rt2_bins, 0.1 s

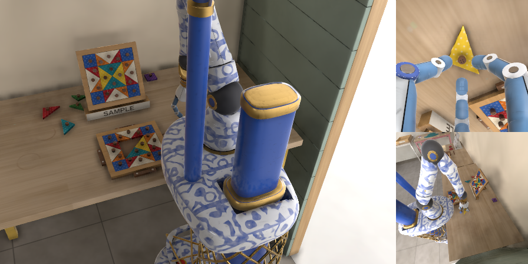R 336 8 50, -1 1 -100, -48 88 2, 31, tips 0 -23 146, 20 12 147, -21 12 146. Base. Camera -840 502 1107, 68 -31 -67, -39 -92 4

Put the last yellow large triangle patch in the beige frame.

0 128 128 121 128 128 128 214 128 128 128 128 128 128 128 128 128 128 128 128
